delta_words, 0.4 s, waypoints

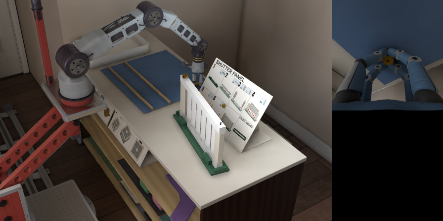R 169 1384 2179, 0 100 -1, 3 1 100, 0, tips 19 -6 145, 18 7 144, -18 7 145, -18 -5 145. Base. Camera 1404, 0 58 81, 100 0 0

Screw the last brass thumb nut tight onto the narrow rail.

R left 32 up 126 near 66 ccw 11t500506497i500491496m500490495r500510496 B500500500
